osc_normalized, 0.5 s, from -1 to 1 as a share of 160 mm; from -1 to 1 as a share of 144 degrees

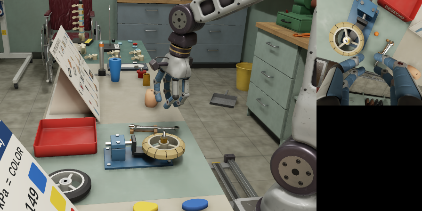R 589 -305 158, 13 -14 -98, 41 -89 18, 22, tips 18 -19 147, 18 19 147, -18 19 147, -18 -18 146. Camera 805 630 551, -18 -90 -39, -98 18 4

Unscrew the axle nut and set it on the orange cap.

[0.069, 0.348, -0.018, 0.063, -0.018, -0.396, 0.65, 0.000, 0.000, 0.000, 0.000, 0.000, 0.000, 0.000, 0.000, 0.000, 0.000, 0.000, 0.000]
